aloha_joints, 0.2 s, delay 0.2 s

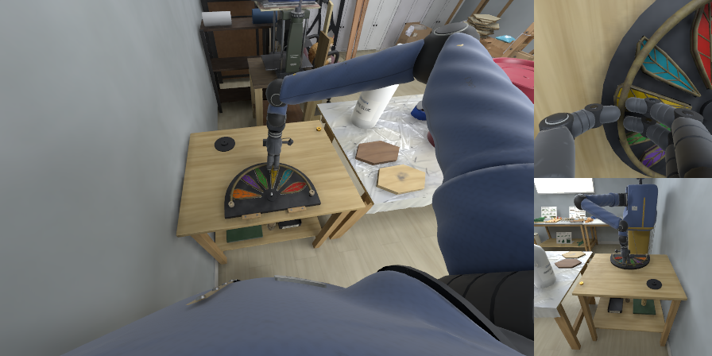R joints 95 27 -113 103 -67 5 -12, 707 -71 37, -9 6 -99, -99 6 9, 6, tips 0 -16 159, 15 13 161, -15 12 161. Torso joints 696. Base. Head -4 54. Camera 131 -10 722, 59 -4 -81, -7 -100 0
[1.659, 0.475, -1.974, 1.797, -1.165, 0.092, -0.204, 0.04, 0.000, -0.016, 0.159, 0.015, 0.013, 0.161, -0.015, 0.012, 0.161, 0.696, 0.000, 0.000, 0.000, -0.068, 0.936]

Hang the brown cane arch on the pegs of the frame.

[1.656, 0.474, -1.975, 1.795, -1.162, 0.089, -0.206, 0.00, 0.000, -0.012, 0.157, 0.015, 0.008, 0.158, -0.015, 0.008, 0.159, 0.696, 0.000, 0.000, 0.001, -0.068, 0.936]
